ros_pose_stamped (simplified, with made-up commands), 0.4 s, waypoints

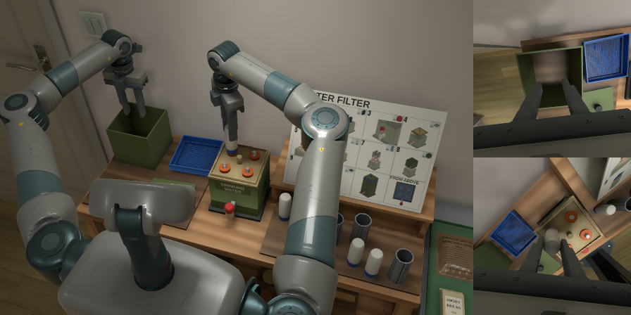R 651 108 251, 0 0 -100, -73 -68 0, 36. L 696 468 198, 0 0 -100, 6 -100 0, 46. Base. Camera -257 -295 1175, 64 27 -72, 35 -94 -4
right_pose: {position: {x: 0.6508, y: 0.1077, z: 0.2508}, orientation: {x: 0.917, y: -0.398, z: 0.002, w: 0.001}}
right_gripper: {position: 0.0365}
left_pose: {position: {x: 0.6962, y: 0.4680, z: 0.1975}, orientation: {x: 1.000, y: 0.031, z: 0.001, w: 0.002}}
left_gripper: {position: 0.0458}
base: {forward: 0.0000, left: 0.0000, turn_left: 0.000}

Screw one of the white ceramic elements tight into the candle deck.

right_pose: {position: {x: 0.6511, y: 0.1066, z: 0.2491}, orientation: {x: 0.600, y: -0.800, z: 0.001, w: 0.002}}
right_gripper: {position: 0.0329}
left_pose: {position: {x: 0.6964, y: 0.4676, z: 0.1978}, orientation: {x: 1.000, y: 0.031, z: 0.001, w: 0.002}}
base: {forward: 0.0000, left: 0.0001, turn_left: 0.000}
